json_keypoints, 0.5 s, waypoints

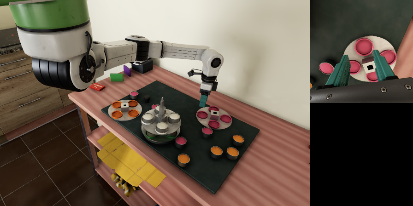R 917 -71 109, -1 0 -100, 92 39 -1, 50. Base. Camera 165 -450 684, 58 55 -59, 70 -71 2
{"arm": {"points": [917.7, -71.3, 228.9, 884.7, -85.0, 109.2, 948.6, -57.6, 108.6]}, "base": [0.0, 0.0, 0.000]}

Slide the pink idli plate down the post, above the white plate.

{"arm": {"points": [957.0, -126.6, 195.7, 927.7, -144.0, 75.5, 987.1, -107.8, 75.9]}, "base": [0.1, 0.0, 0.000]}
